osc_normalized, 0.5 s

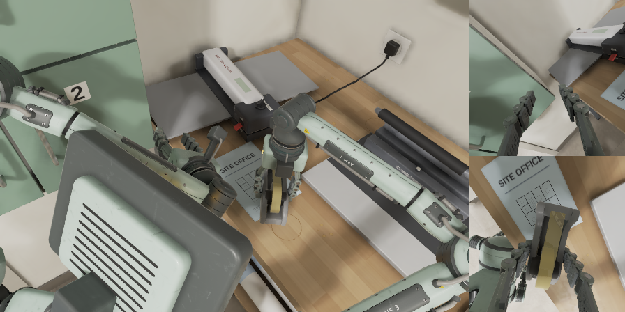R 451 -231 82, 1 0 -100, 6 -100 0, 57. L 469 2 191, 80 51 -33, 33 -82 -46, 50. Camera -13 -173 724, 65 6 -76, 15 -99 6

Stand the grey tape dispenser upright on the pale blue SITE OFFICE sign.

[0.360, 0.210, -0.025, 0.007, 0.001, 0.544, 0.18, 0.000, 0.000, 0.000, 0.000, 0.000, 0.000, 0.15]
